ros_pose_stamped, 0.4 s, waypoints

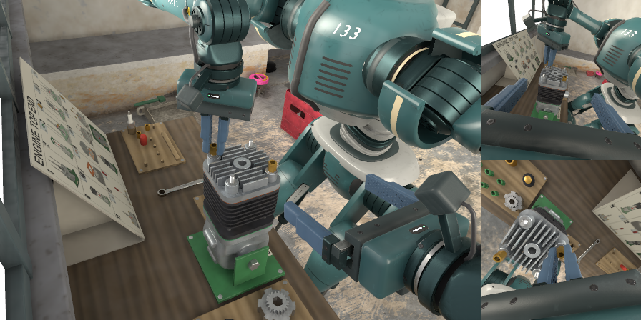R 361 70 1001, 2 -2 -100, 80 -60 3, 12. L 311 304 1072, 1 -97 -26, -100 -1 0, 110. Base. Camera 563 511 1366, -39 -67 -63, -89 45 6
right_pose: {position: {x: 0.3613, y: 0.0701, z: 1.0005}, orientation: {x: 0.893, y: 0.450, z: 0.003, w: 0.014}}
right_gripper: {position: 0.0125}
left_pose: {position: {x: 0.3108, y: 0.3045, z: 1.0724}, orientation: {x: 0.562, y: -0.560, z: 0.432, w: 0.428}}
left_gripper: {position: 0.1095}
base: {forward: 0.0000, left: 0.0000, turn_left: 0.000}

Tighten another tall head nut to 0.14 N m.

right_pose: {position: {x: 0.3614, y: 0.0701, z: 1.0016}, orientation: {x: 0.951, y: 0.310, z: 0.005, w: 0.014}}
right_gripper: {position: 0.0081}
left_pose: {position: {x: 0.3106, y: 0.3049, z: 1.0723}, orientation: {x: 0.562, y: -0.561, z: 0.432, w: 0.428}}
base: {forward: -0.0006, left: 0.0001, turn_left: 0.000}
